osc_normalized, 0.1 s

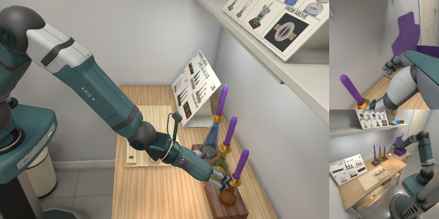R 742 5 279, 65 53 -54, 63 -78 0, 80, tips 15 -1 124, 21 94 125, 4 94 125. Base. Camera 634 -458 793, -10 80 -59, 98 17 7

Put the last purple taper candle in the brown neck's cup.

done
